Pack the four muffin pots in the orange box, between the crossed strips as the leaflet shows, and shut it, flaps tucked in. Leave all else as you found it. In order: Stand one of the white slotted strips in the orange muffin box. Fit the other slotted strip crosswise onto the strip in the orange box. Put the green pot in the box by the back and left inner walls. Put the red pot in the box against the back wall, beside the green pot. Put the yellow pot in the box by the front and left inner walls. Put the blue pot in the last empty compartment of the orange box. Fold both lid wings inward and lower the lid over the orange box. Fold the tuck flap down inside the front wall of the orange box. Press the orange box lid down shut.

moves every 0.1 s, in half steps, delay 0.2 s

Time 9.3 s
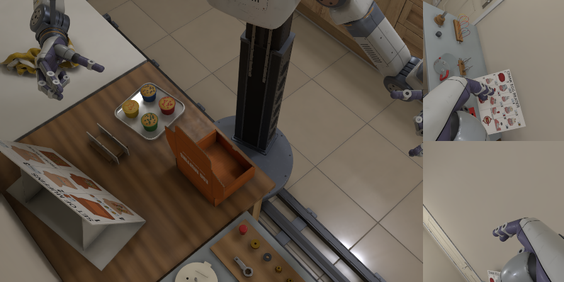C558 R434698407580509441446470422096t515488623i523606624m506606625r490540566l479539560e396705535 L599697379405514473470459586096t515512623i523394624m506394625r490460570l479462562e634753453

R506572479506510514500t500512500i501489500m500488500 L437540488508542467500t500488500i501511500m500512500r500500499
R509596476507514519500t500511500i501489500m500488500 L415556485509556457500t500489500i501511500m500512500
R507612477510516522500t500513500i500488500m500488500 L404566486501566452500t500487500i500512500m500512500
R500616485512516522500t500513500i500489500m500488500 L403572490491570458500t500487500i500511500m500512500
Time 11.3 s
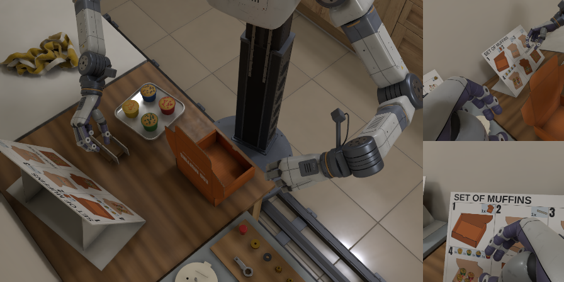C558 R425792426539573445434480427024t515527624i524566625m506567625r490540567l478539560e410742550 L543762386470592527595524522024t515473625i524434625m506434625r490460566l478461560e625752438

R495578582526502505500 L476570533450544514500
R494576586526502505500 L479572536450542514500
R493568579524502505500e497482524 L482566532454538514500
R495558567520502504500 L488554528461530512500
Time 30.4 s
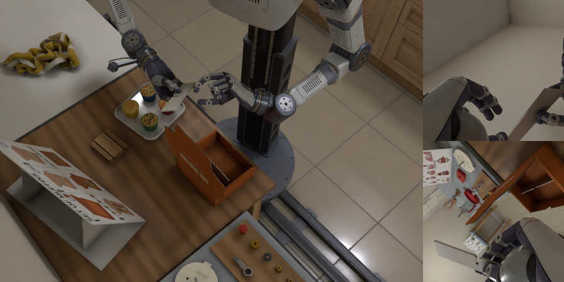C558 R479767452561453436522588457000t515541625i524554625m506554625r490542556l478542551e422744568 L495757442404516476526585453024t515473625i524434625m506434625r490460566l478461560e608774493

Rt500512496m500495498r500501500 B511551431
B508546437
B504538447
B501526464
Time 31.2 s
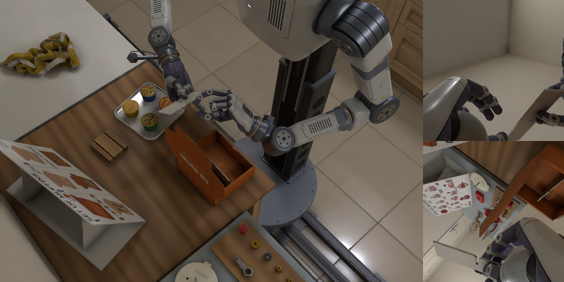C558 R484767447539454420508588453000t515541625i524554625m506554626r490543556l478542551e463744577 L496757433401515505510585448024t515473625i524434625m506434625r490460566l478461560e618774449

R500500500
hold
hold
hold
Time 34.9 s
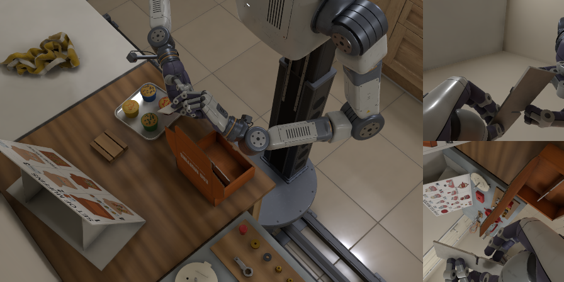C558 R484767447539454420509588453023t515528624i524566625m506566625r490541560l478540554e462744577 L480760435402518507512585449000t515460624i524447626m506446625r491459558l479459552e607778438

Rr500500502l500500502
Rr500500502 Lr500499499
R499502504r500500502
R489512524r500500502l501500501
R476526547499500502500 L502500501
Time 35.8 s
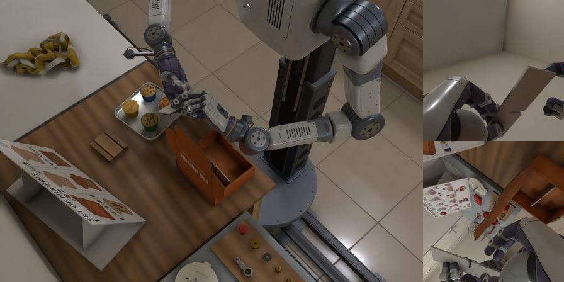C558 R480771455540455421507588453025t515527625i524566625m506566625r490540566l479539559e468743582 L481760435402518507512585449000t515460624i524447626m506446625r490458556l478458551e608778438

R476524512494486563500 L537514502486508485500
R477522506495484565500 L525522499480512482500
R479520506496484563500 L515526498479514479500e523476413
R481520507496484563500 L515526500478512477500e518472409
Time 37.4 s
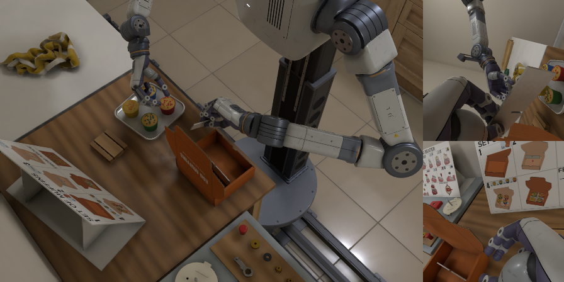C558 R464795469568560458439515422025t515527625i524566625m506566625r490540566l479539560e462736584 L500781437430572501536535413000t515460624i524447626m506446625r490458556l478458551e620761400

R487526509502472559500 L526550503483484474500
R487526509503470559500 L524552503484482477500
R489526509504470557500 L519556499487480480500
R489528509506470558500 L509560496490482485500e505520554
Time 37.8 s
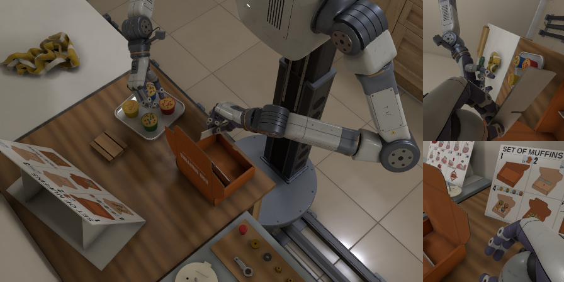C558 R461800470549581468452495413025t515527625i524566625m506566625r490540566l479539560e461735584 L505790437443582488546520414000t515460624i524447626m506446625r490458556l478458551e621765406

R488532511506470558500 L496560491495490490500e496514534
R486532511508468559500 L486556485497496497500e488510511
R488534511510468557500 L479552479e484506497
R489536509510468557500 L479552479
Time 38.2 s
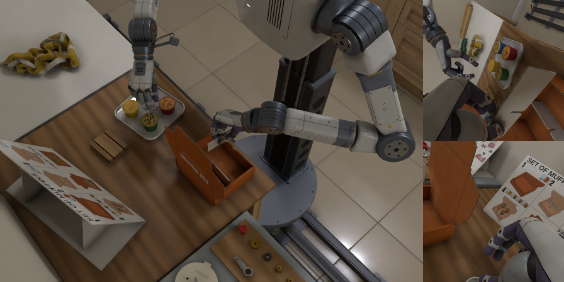C558 R457807473514597479480482404025t515527625i524566625m506566625r490540566l479539560e463737583 L508803436457587475558506419000t515460624i524447626m506446625r490458556l478458551e621768415

R486538511510470557500 L478550481
R488542511511472553500 L480546484
R491550510510480538500 L483538487
R496552505505488520500 L488526490
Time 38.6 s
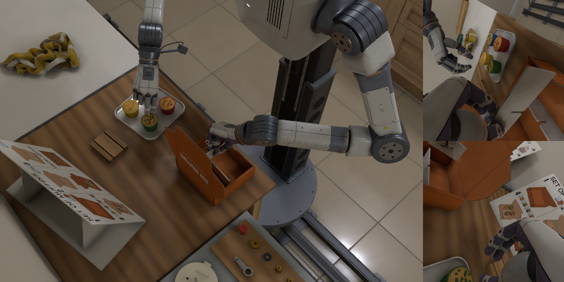C558 R453814475479597484508486401025t515527625i524566625m506566625r490540566l479539560e467742583 L504814432457587474559505419000t515460624i524447626m506446625r490458556l478458551e618770414

R498536501 L495514494
hold
R500502500500500500500 L500500500
R502500501
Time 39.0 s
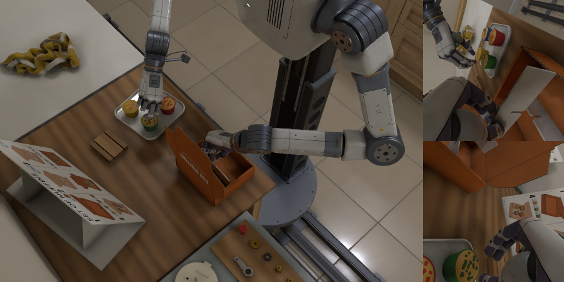C558 R451823477463592485520492402025t515527625i524566625m506566625r490540566l479539560e471747582 L502819430457587474559505419000t515460624i524447626m506446625r490458556l478458551e615770413

hold
Rt500499500i499502501m500499500
Rt500491501i498512502m499493496
Rt500477502i497525502m499482478
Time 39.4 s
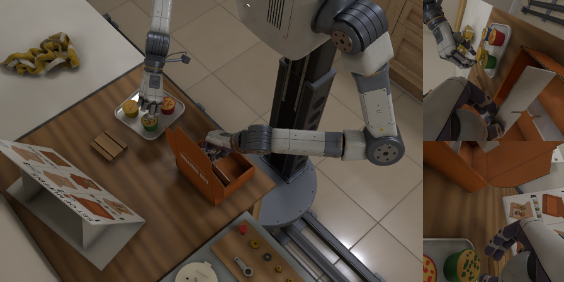C558 R451823477463592485520492402025t515527625i524566625m506566625r490540566l479539560e471747581 L502819430457587474559505419000t515460624i524447626m506446625r490458556l478458551e615770413

Rt500468499i493532498m499480463
Rt501471497i494525497m498488461
Ri494516496m500495474
Rm501498491
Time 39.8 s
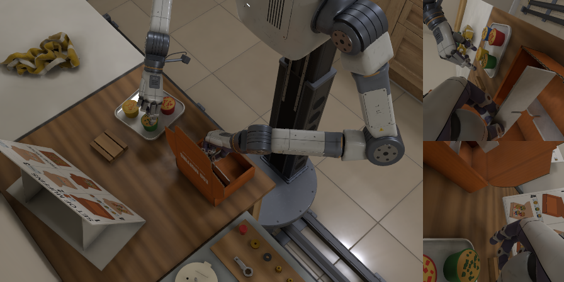C558 R451823477463592485520492402055t515500626i520595627m504546595r490540566l479539560e471747581 L502819430457587474559505419000t515460624i524447626m506446625r490458556l478458551e615770413

Rm501499494
Ri499501500 Lt502489496i498507497r500499500
hold
Rt499514501i499488502 L497506497500498500500
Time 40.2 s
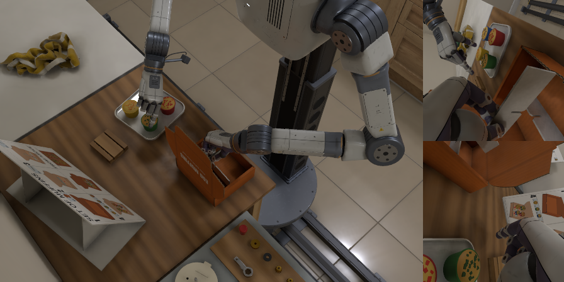C558 R451823477463592485520492402071t515489623i516605624m506543577r490540566l479539560e471747581 L502819430457587474559505419000t515460624i524447626m506446625r490458556l478458551e615770413

Rt500516501i500488501 L488518490500496500500
Ri500489500 L482530489499496502500
Rt500504500i500495499 L486532492
Rt500504500i500501500 L495534496
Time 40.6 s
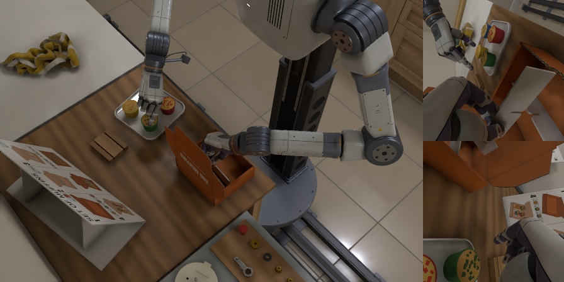C558 R451823477463592485520492402051t515502625i515593627m506544574r490540566l479539560e471747581 L500822429458587474560505420000t515460624i524447625m506446625r490457556l478458551e614771414

Rt500501500i500499500 L501536498
L502540501
Rt500499500 L500542500
L500540500
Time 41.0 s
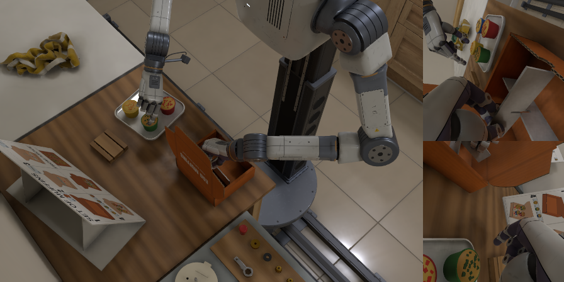C558 R451823477463592485520492402047t515505624i515590626m506544574r490540566l479539560e471747581 L499829428457586473560505421000t515460624i524447625m506446625r490457556l478458551e612772414

L500530500
L499518502e497506512
L500508500e499506512
Le500502506
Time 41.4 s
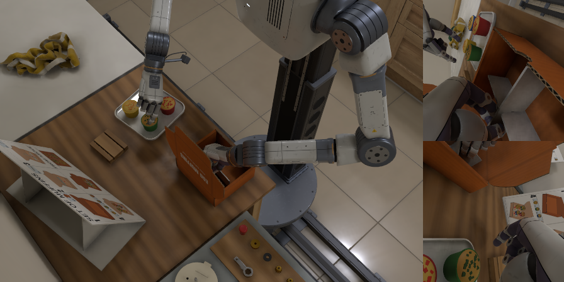C558 R451823476463592485520492402047t515505624i515589626m506544574r490540566l479539560e471747581 L499836428457586473560505420000t515460624i524447625m506446625r490457556l478458551e611772413

hold
hold
R500514500 Lt502491497i499505498
R500526500 Lt501497499i500502499m500502499
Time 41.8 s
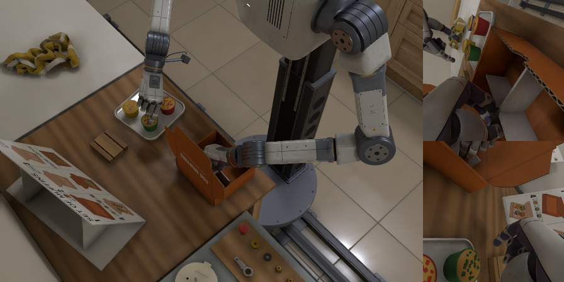C558 R451823477463592485520492402047t515505624i515589626m506544574r490540566l479539560e471747581 L499836428457586473560506421000t515460624i524447625m506446625r490457556l478458551e611773415

R502538499 Lt500501500i500499500m500499500
R502542499 L502498501t500503500i500497500m500497500
R502544501 L507486504t500504500i500495500m500495500
R499540502 L514470510t500508500i500492500m500492500r500500503l500501501
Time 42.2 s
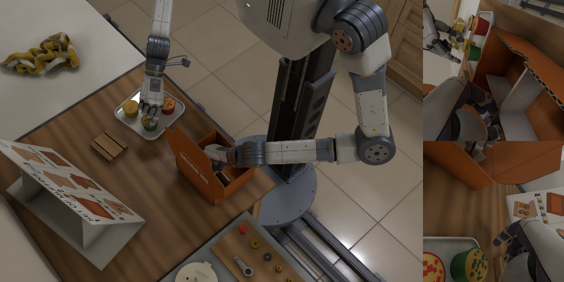C558 R452828476463592485520492402047t515505624i515589626m506544574r490540566l479539560e472749580 L499836428457586473560505421001t515462624i524446625m506445625r490457556l478458551e611773415

R500526500 L521458514t500506500m500494500r500502506l500502505
L523456515t500503500r500501504l500501504
L519460512i500499500r500502505l501501506
L514468508r500502504
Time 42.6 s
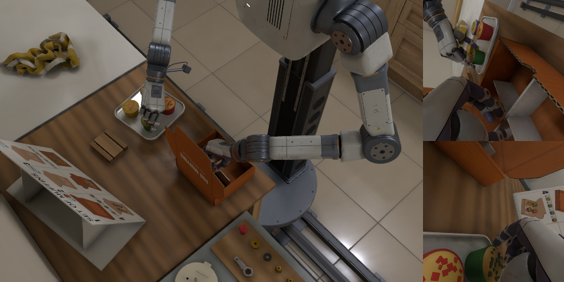C558 R452835477463592485520492402047t515505624i515589626m506544574r490540566l479539560e473752578 L502830430457586473560505421016t515469624i524438625m506438625r490458560l478460554e614772416

L509482505l501501504
Lr500500502
hold
Lr500500501
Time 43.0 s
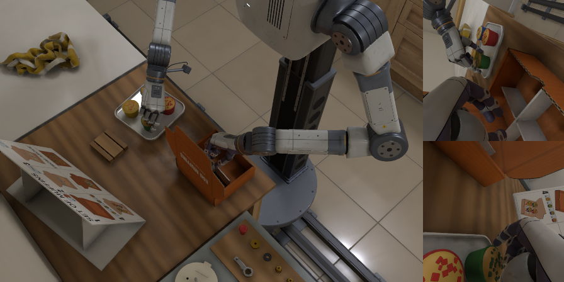C558 R452835476463592485520492402047t515505624i515589626m506544574r490540566l479539560e473752578 L505825432457586473560506421016t515469624i524438625m506438625r490460565l479461559e618770417

hold
Rt500512500i500489500
hold
Rt500505500i500494500
Rt500502500i500498500m500500499r500500499l500500499
Rt500503500i500497500m500500497r500500497l500500497
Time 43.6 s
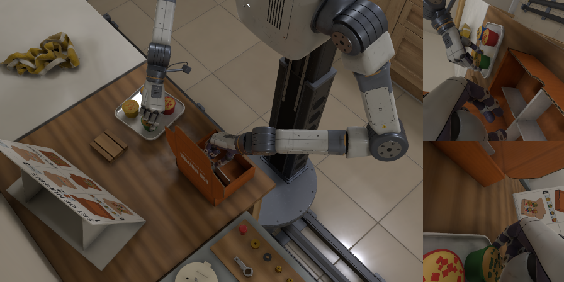C558 R452835476463592485520492402035t515513625i515582626m506544574r490540566l479539560e473752578 L505825432457586473560505421016t515469624i524438625m506438625r490460566l479461559e618770417

Rt500505500i500495500
R500486500t500506499i500494499m500500497r500500497l501500497 L505484504
R500460500m500500497r500500497l501501498 L516456511
R501432498m500500497l501501498 L531426509500498500500
R507418496m500500497r500501498l500501498 L544406500504494501500
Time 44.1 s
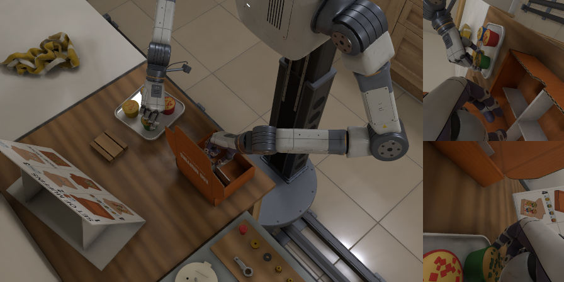C558 R452833476463592485520492402034t515513624i515581625m506544570r490540562l479540556e473752578 L505823432457586473560505420016t515469624i524438625m506438625r490460566l479461560e618770417

R528426481500502500500t500506500r500501498 L553408474510488503500e562458481
R555446460500504500500 L557424440515484505500e571438458
R581468438500508500500 L561442412519480506500
R592486427500510500500 L561452399521476506500
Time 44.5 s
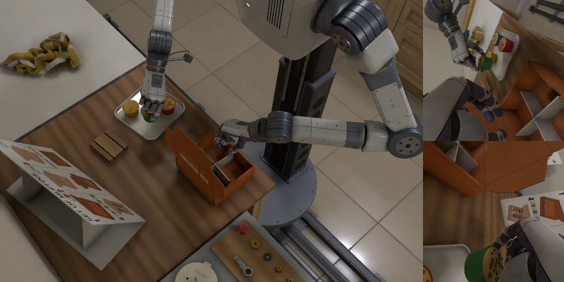C558 R455819474463592485519492402034t515513624i515581625m506544567r490541560l479541554e472748582 L514806430457587474564509424016t515469624i524438625m506438625r490460566l479461560e628765415

R595496419500510500500 L560456397523476507500
R593502419500508500500 L557456398523476507500e554360416
R589502416500508500500 L550460408519478506500
R585504410500510500500 L540468426515482505500e514366429
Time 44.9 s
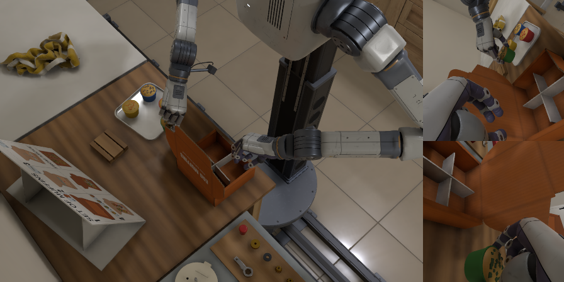C558 R473816460462592488513492401034t515513624i515581625m506544567r490541559l479541554e486763573 L526796411457588481574523437016t515469624i524438625m506438625r490460566l479461560e642745401

R579504407500510500500 L525482451510488503500
R574504403500510500500e576540397 L512494474
R572504402500508500500e547532397
R571504400500508500500e541522395
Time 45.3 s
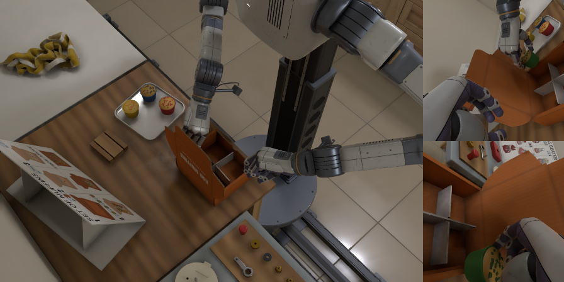C558 R489817442461592491506492400034t515513624i515581625m506544567r490541559l479541554e505776555 L533790399456589485580531448016t515469624i524438625m506438625r490460566l479461560e646719387

R563504412500508500500e544512407
R550504429500506500500
R532502455500504500500
R514502479
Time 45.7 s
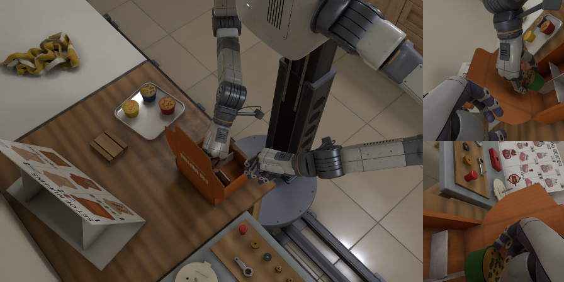C558 R502818425461592493501493400034t515513624i515581625m506544567r490541559l479541554e515781535 L533790398456589485580531448016t515469624i524438625m506438625r490460566l479461560e646718386

R503500497
hold
hold
R493520496499500502500
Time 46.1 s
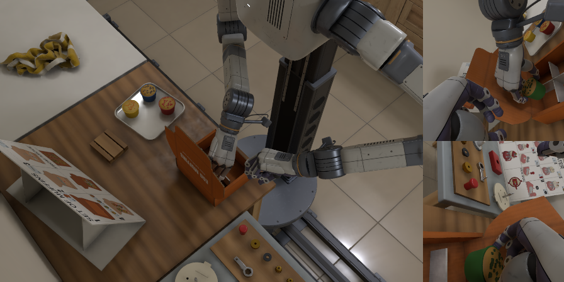C558 R506818419461592494499493400034t515513624i515581625m506544567r490541559l479541554e519781529 L534790398456589485580531448016t515469624i524438625m506438625r490460566l479461560e646718386

R485538494501500504500
R485554494
R491554495
R497554497
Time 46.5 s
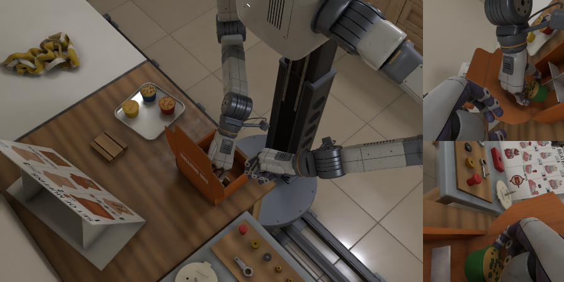C558 R504823419459591494499493400034t515513624i515581625m506544567r490541559l479541554e518781528 L534790398456589485580531448016t515469624i524438625m506438625r490460566l479461560e646718386

R500548500
R502536501
R502524501
R500512500
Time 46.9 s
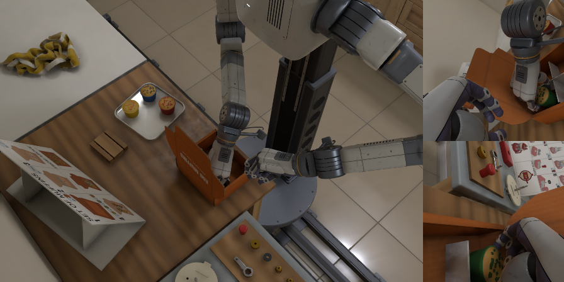C558 R503833418459591494499493400034t515513624i515581625m506544567r490541559l479541554e518781527 L533790398456589485580531448016t515469624i524438625m506438625r490460566l479461560e646718386

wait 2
Rt500504500i501496500m500500499
Rt500501500i500498500m500500499
Rt500499500i500501500m500500501
Rt500497500i500503500m500500501
Ri500502500
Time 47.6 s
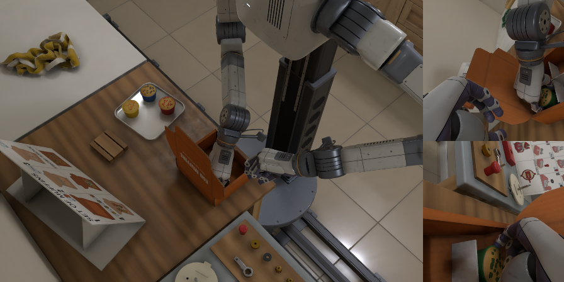C558 R503835418459591494499493400035t515513624i515581625m506544566r490541559l479541554e518781527 L534790398456589485580531448016t515469624i524438625m506438625r490460566l479461560e646718386

hold
Rm500500502r500500502l500500502
Rm500500504r500498503
R500496500m500500505r500498503l500500503
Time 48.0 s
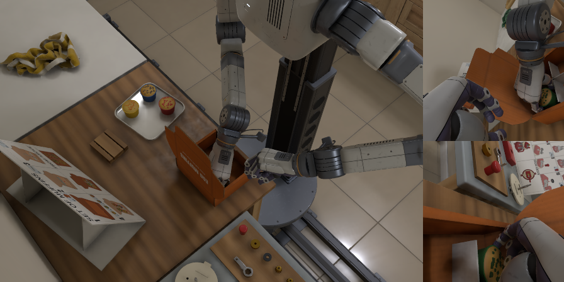C558 R503836418459591494499493400038t514511624i515583625m506544567r490541559l479541554e518781527 L533790398456589485580531448016t515469624i524438625m506438625r490460566l479461560e646718386

R500478500m500500504r500499503
R502454501m500500503
R505432504r500500502l500500501
R504422514499502502500r500500502
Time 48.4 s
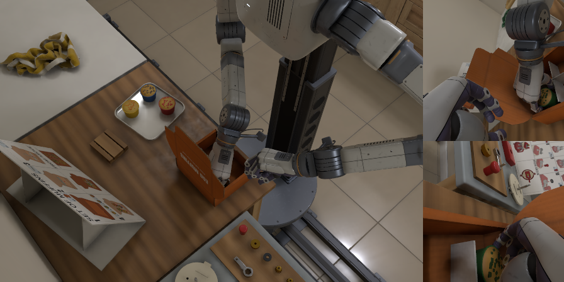C558 R503834418459591494499493400039t515510624i515583625m506543572r490539563l478541557e518781527 L533790398456589485580531448016t515469624i524438625m506438625r490460566l479461560e646718386

R492436541l500499501
R473460569502504501500r500501501l501498502
R455486591502506501500e469492585
R449500597500508500500e454486593
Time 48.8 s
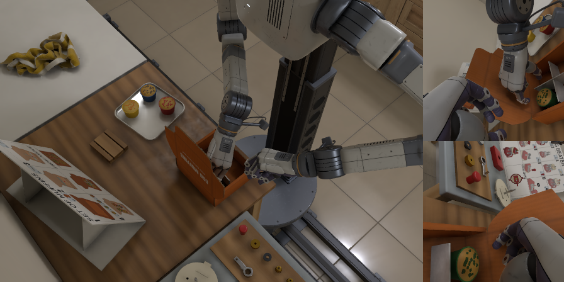C558 R503821421458591494499492400039t515510624i515583625m506543574r490539565l478540558e519781531 L534790398456589485580531448016t515469624i524438625m506438625r490460566l479461560e646718386

R445508603500508500500e452480599
R445510603500508500500
R446508599500506500500
R446508599500506500500
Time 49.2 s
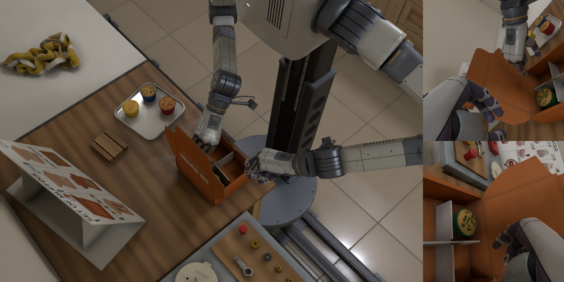C558 R494819441458591496494493400039t515510624i515583625m506543574r490540566l479539560e511778549 L533790398456589485580531448016t515469624i524438625m506438625r490460566l479461560e646718386

R445508601500508500500
R445508601500508500500
R445508603500508500500
R447508601500506500500
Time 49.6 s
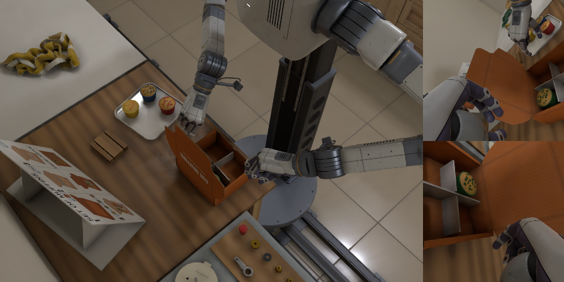C558 R484821458459591497490492401039t515510624i515583625m506543574r490540566l479539560e505770568 L534790398456589485580531448016t515469624i524438625m506438625r490460566l479461560e646718386

R448508599500506500500
R450508594500506500500
R459506577500506500500e483444549
R469506557e488458534
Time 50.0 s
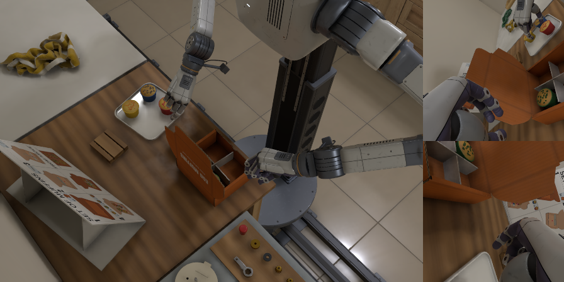C558 R472822481459591499485492401039t515510624i515583625m506543574r490540566l479539560e500757585 L533790398456589485580531448016t515469624i524438625m506438625r490460566l479461560e646718386

R483502528e495480515
R495502511502502501500e501494504
Re501500498
hold
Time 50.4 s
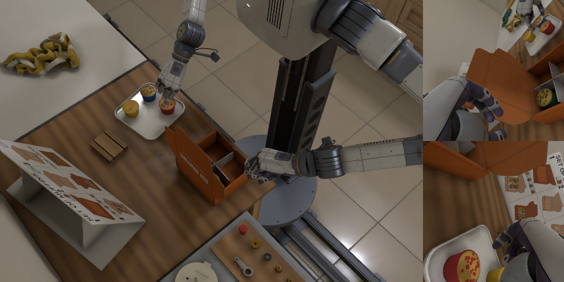C558 R466823493459591500483492402039t515510624i515583625m506543574r490540566l479539560e497748593 L533790398456589485580531448016t515469624i524438625m506438625r490460566l479461560e646718386

R500500500
Lt500501500i500498500m500501500
Lt500510502i499487503m499507494
Lt499526502i498472502m499518476
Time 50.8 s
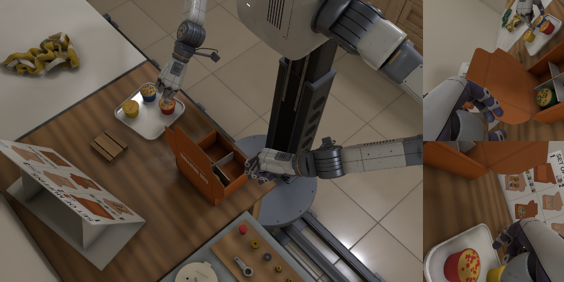C558 R466823493459591501482493402039t515510624i515583625m506543574r490540566l479539560e498748592 L534790398456589485580531448016t515469624i524438625m506438625r490460566l479461560e646718386

Lt500536500i495465499m500519459
Lt500533497i492471496m501508462
Lm501502477
hold
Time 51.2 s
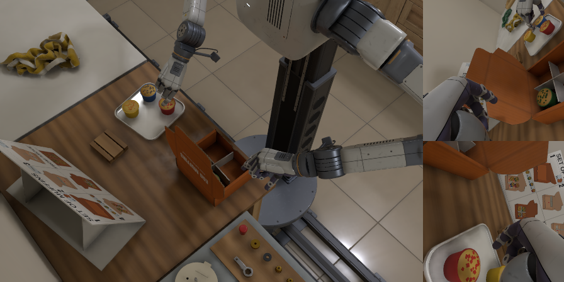C558 R466823493459591501482493402039t515510624i515583625m506543574r490540566l479539560e498748592 L533790398456589485580531448052t515499626i520405627m506458592r490460566l479461560e646718386

Lm500500495
hold
hold
R500512500t500494500i500506500 Lt500485501i499511501
R498526499 Lt500484501i499512501
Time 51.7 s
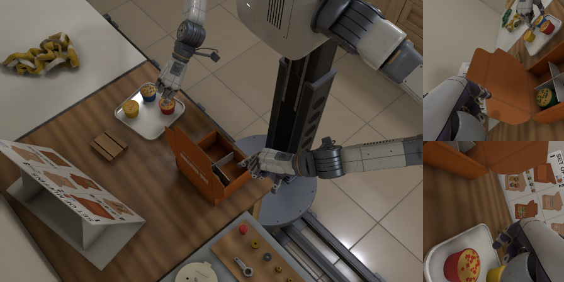C558 R465823493459591501482493402039t515510624i515583625m506543574r490540566l479539560e498748592 L533790398456589485580531448070t515512623i515397625m506457575r490460566l479461560e646718386

R500538500 Lt500486500i500512500
R500542500 Lt500488500i500509500
R501542498 Lt500486500i500511500
R501538498 Lt500486500i500511500
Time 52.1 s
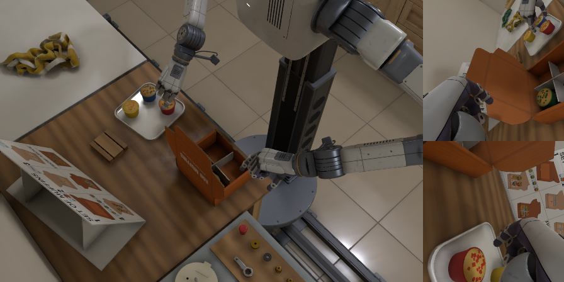C558 R465828493459591501482493402047t515505625i515589625m506543574r490540566l479539560e499750591 L533790398456589485580531448048t515496624i515409626m506457574r490460566l479461560e646718386

R500524500 Lt500489500i500510500
R500510500 Lt500491500i500512500
Lt500492500i500513500
R500500500 Lt500492500i500507500
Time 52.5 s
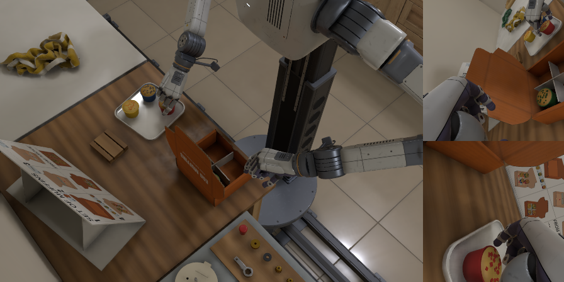C558 R465835493459591501482493402048t515504624i515589625m506543574r490540566l479539560e502754588 L534790398456589485580531448027t515481624i515422626m506457574r490460566l479461560e646718386

Lt500497500i500506500
Lt500497500
Rt500506500i500492500 Lt501498499i501506498m500500499
Rt500511500i500488500 Lt500501500i500502499m500499500
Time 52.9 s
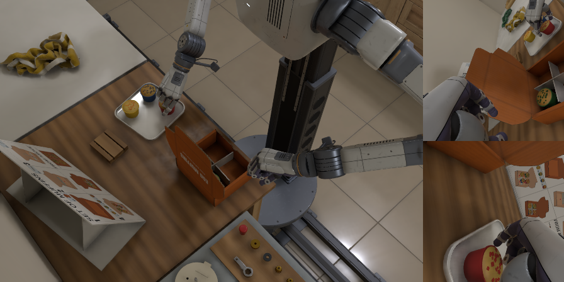C558 R465835493459591501482493402048t515504624i515589625m506543574r490540566l479539560e502754588 L534790398456589485580531448013t515472624i515433626m506457574r490460566l479461560e646718386

Rt500511500i500494500 Lt500499500i500499500m500499500
Rt500503500i500495500 Lm500500501
hold
Rt501502500i501492500m500500498r500501498l500501498
